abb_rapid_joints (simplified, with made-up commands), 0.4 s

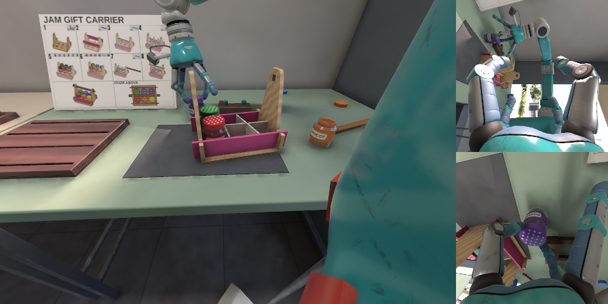R joints 83 62 -89 83 -73 83 -47, 484 -327 48, -22 3 -97, -14 -99 1, 39, tips 0 -26 123, 96 0 109, 0 27 124, -96 0 108. L joints 30 24 -27 124 77 -44 -160, 389 -19 215, 18 -98 -1, 70 12 70, 91, tips 0 53 123, 52 0 123, 0 -52 123, -53 0 123. Torso joints 397. Base. Head -49 38. Camera 134 -65 184, 52 -60 -61, -75 -66 0
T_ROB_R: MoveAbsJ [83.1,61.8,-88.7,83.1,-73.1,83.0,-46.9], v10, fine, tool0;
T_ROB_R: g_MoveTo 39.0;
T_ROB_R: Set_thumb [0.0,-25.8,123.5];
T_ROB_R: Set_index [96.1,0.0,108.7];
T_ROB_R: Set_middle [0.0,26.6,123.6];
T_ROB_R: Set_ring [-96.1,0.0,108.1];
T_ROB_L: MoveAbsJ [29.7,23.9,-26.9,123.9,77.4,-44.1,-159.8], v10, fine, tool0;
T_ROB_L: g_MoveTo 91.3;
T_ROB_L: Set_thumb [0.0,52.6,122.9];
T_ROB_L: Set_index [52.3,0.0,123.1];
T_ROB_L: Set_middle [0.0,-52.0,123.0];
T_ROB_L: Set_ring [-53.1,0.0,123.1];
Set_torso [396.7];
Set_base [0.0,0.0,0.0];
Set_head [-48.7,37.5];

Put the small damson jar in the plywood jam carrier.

T_ROB_R: MoveAbsJ [83.3,61.9,-88.6,83.2,-73.0,83.4,-47.1], v10, fine, tool0;
T_ROB_R: g_MoveTo 21.9;
T_ROB_R: Set_thumb [0.0,-10.2,116.4];
T_ROB_R: Set_index [87.7,0.0,115.5];
T_ROB_R: Set_middle [0.0,4.2,113.3];
T_ROB_R: Set_ring [-89.5,0.0,113.9];
T_ROB_L: Set_thumb [0.0,53.5,123.0];
T_ROB_L: Set_index [52.0,0.0,122.9];
T_ROB_L: Set_middle [0.0,-52.4,122.9];
T_ROB_L: Set_ring [-53.2,0.0,123.1];
